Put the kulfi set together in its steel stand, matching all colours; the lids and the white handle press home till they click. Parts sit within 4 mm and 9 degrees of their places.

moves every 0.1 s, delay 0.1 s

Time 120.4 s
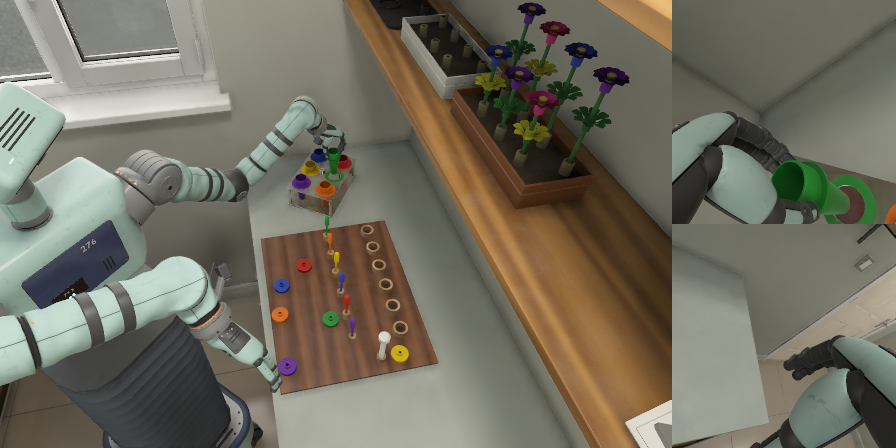C547 R469681340500600500582500443081t513490603i518589604m503590605e390619310 L506727539500600499416500445031t513485605i517441605m503441606e433720494

hold
hold
L500509500500500501500
L501521499500500502500
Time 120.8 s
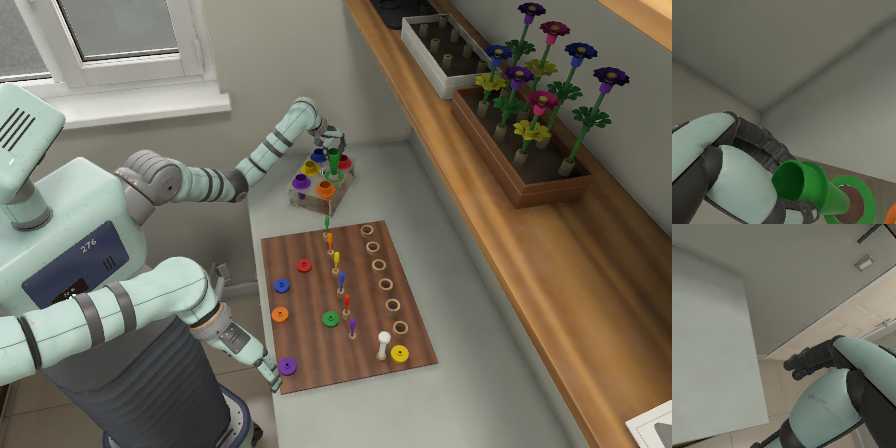C547 R469681340500600500582500443081t513490603i518589604m503590605e390619310 L507728539500600500416500445031t513485605i517441605m503441606e433721494

L500531499
L499536500
L499530500
L498521499
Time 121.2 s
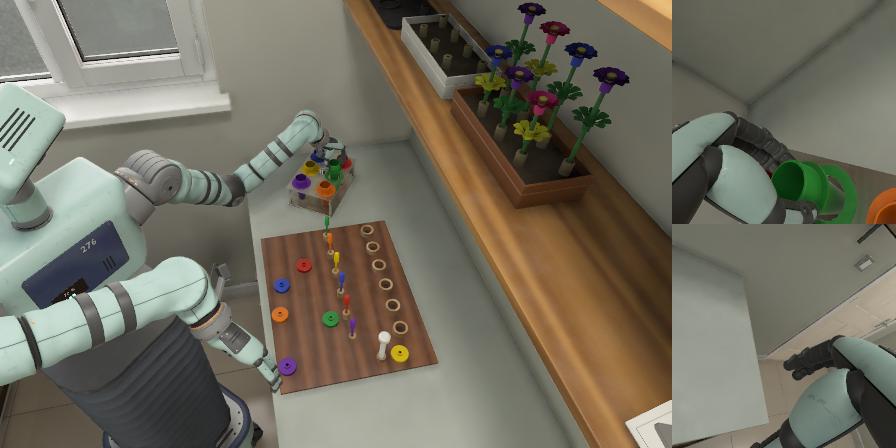C547 R469681340500600500582500443081t513490603i518589604m503590605e390619310 L507741539498600500416498445031t513485605i517441605m503441606e430724492

L498510499
hold
hold
hold
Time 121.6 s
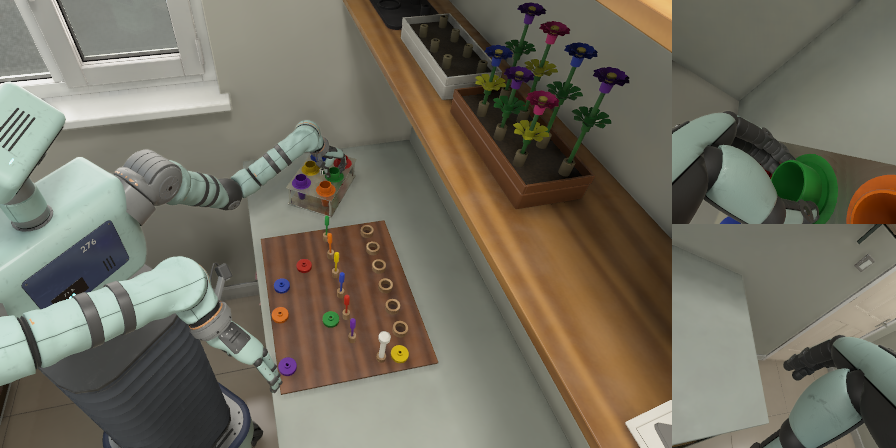C547 R469681340500600500582500443081t513490603i518589604m503590605e390619310 L507747539498600500416499445031t513485605i517441605m503441606e428725491

Lt500494499i500503499m500502499
L499499500t501500500i500501500m500501500
Lt500501500i500499500m500499500
Lt500501500i500498500m500498500
L498497499t500502500i500498500m500497500
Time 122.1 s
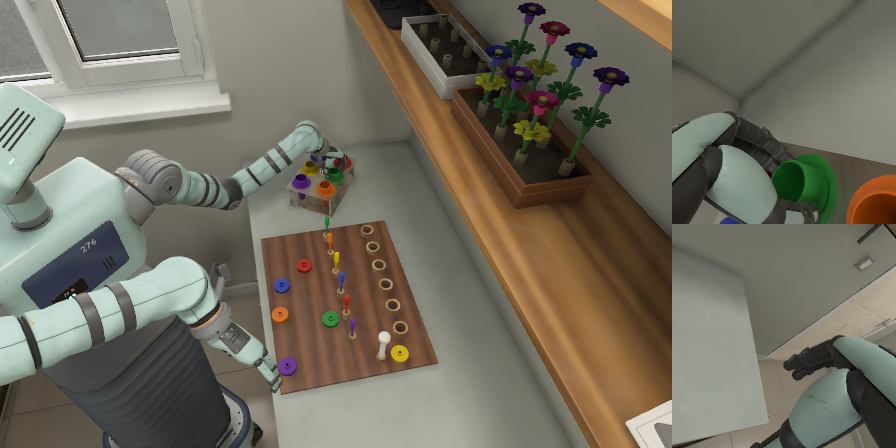C547 R469681340500600500582500443081t513490603i518589604m503590605e390619310 L507748539498600500416499445033t513486605i518440605m503441606e428725491

L498494499t500502500i500497500m500497500
L498485499t500507500i500491500m500490500
L498476497500501500500t500512500i500486500m500486500
L495474486500505500500t500516500i500483500m500483499
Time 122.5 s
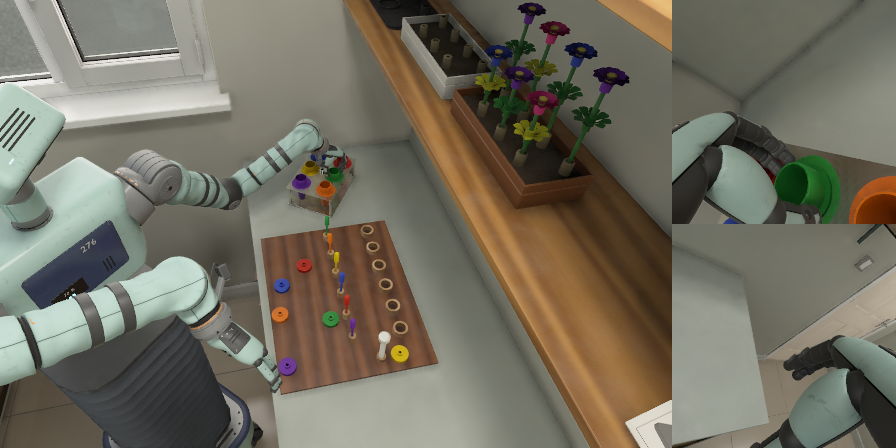C547 R469681340500600500582500443081t513490603i518589604m503590605e390619310 L507745539498600500416499445041t513489605i518436605m503436606e428725491

L491478473500509500500t500514499i500484500m500485499
L487484461500513500500t500508500
L485489454499516500500
L485493451499517500500
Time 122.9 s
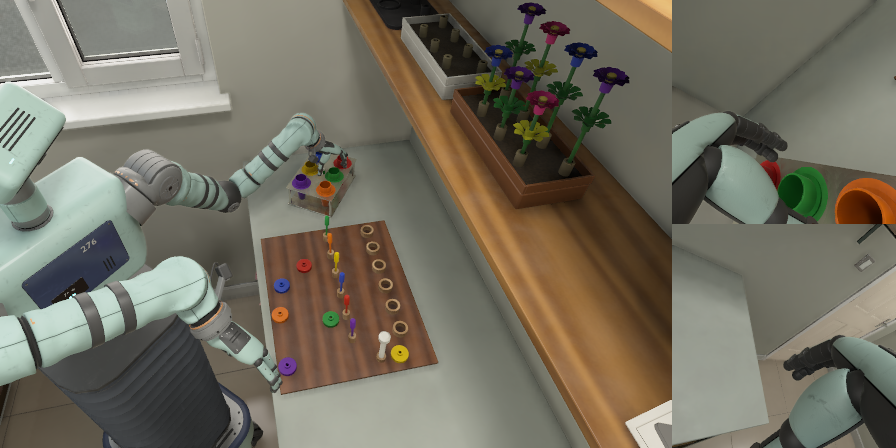C547 R469681340500600500582500443081t513490603i518589604m503590605e390619310 L504736528499600501410499456077t513506604i518416606m503417605e427728489

L485496449499517500500
L484497449499517500500
L484497450499517500500e487511487
L484498450499518500500e488510487
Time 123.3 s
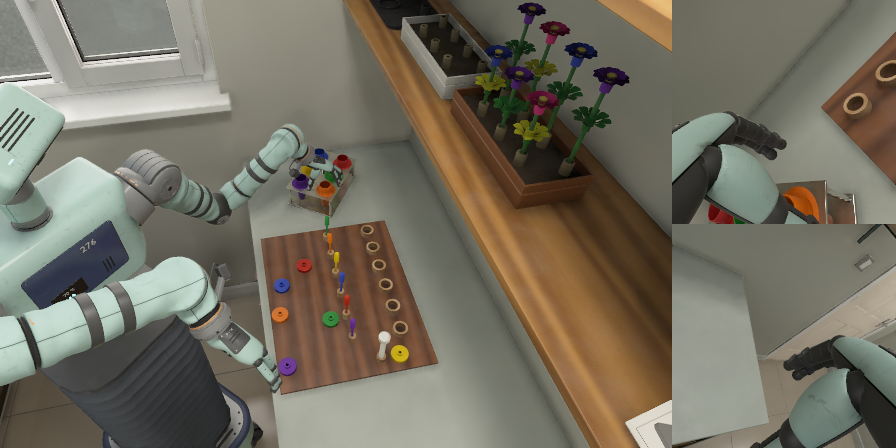C547 R469681340500600500582500443081t513490603i518589604m503590605e390619310 L497734506499600502402500480078t513506605i518415606m503416605e420733484

L484499449499518500500e487508489
L484500449498517501500e487506490
L484501449498517501500e488506490
L485503450499518500500e489507488
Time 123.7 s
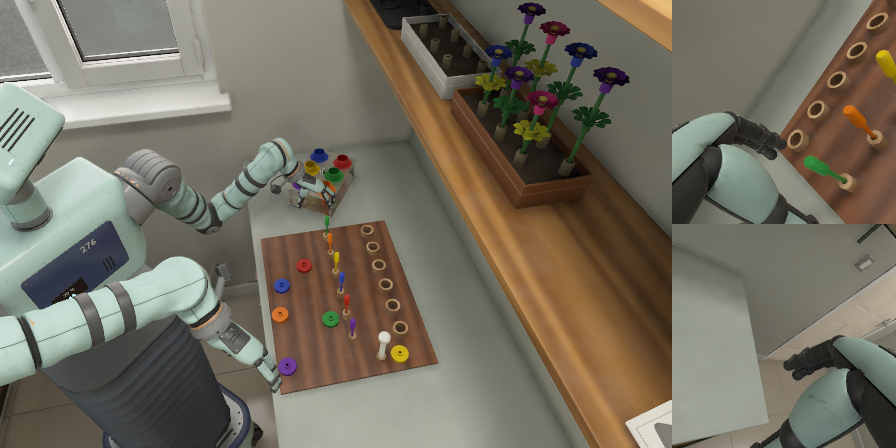C547 R469681340500600500582500443081t513490603i518589604m503590605e390619310 L491734485500600501400500506078t513506605i518415606m503416605e414737478

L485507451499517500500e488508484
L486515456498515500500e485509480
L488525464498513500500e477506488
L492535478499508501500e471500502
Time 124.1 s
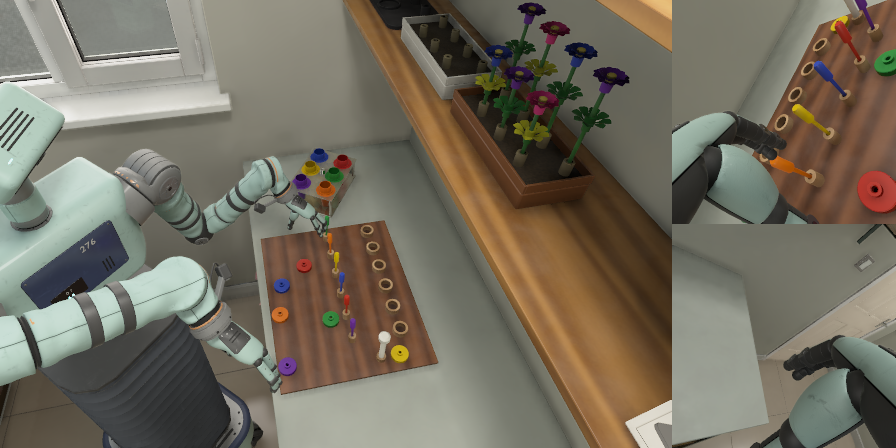C547 R469681340500600500582500443081t513490603i518589604m503590605e390619310 L485738464500600501405500530078t513506605i518415606m503416605e408741471

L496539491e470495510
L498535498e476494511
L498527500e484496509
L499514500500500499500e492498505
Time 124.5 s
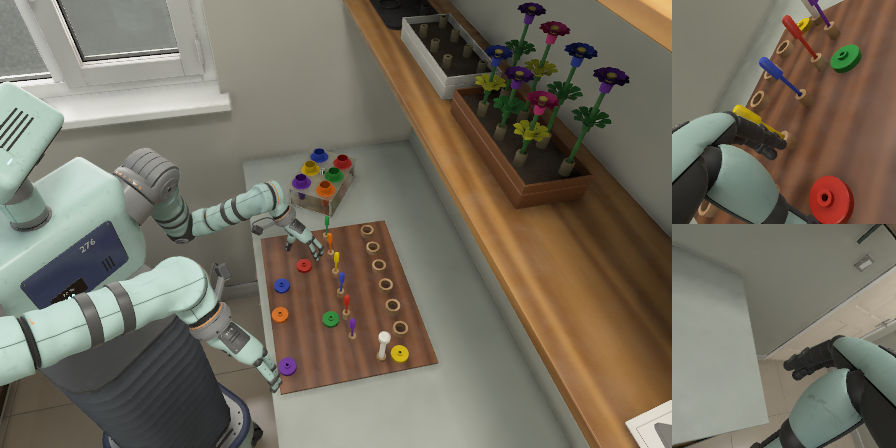C547 R469681340500600500582500443081t513490603i518589604m503590605e390619310 L483754458499600500407499536078t513506605i518415606m503416605e396740474

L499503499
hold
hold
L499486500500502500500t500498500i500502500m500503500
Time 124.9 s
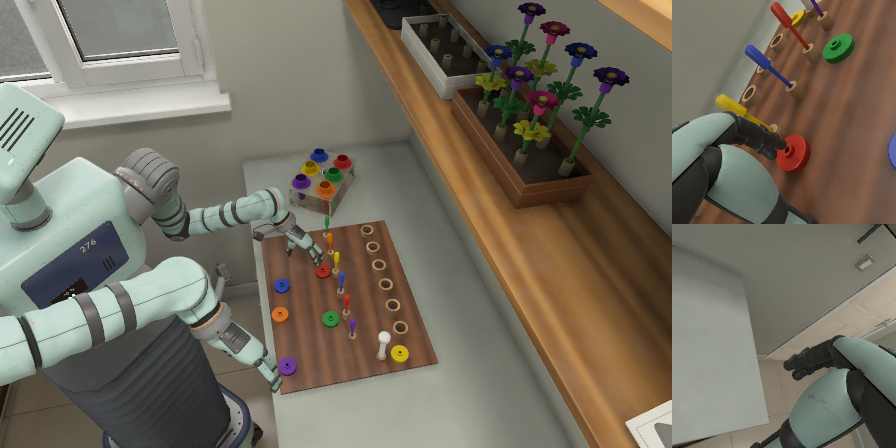C547 R469681340500600500582500443081t513490603i518589604m503590605e390619310 L483758458500600500407500537078t513506605i518415606m503416605e394739475

L501473500500505500500t500492500i500507500m500509500
L503469499500510500500t500489500i500511500m500511500
L505471498500515500500i500509499m500505500
L506477497500517500500t500497499i500503499m500504500e523488522
